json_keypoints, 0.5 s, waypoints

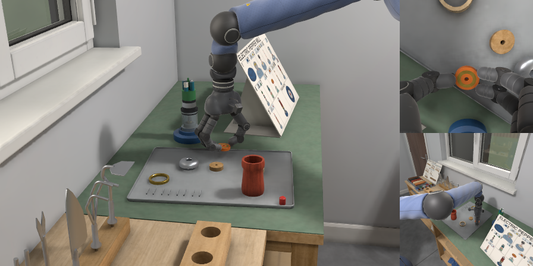R 337 -939 36, 1 -1 -100, 100 -2 1, 32, tips 0 -28 158, 15 26 160, -15 26 160. Base. Camera 1051 274 647, -43 -82 -37, -88 48 -3
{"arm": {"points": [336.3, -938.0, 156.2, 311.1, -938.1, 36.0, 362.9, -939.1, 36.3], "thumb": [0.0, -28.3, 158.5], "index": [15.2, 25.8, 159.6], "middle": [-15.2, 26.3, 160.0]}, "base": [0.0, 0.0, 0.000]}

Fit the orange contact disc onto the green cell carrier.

{"arm": {"points": [338.8, -996.5, 252.8, 320.5, -996.5, 132.8, 357.2, -997.3, 132.8], "thumb": [0.0, -22.4, 155.9], "index": [15.2, 20.5, 157.7], "middle": [-15.2, 21.1, 158.0]}}
